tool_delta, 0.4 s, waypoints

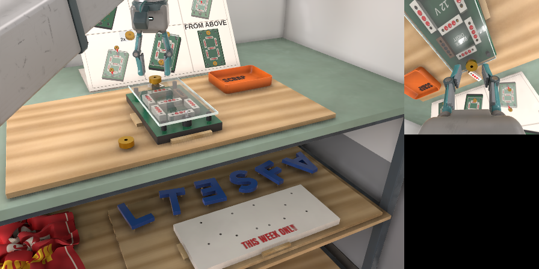R -107 262 775, 0 100 0, -100 0 1, 44. Base. Camera 347, -1 48 88, 100 1 0

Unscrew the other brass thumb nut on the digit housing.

R500500517 B500500500
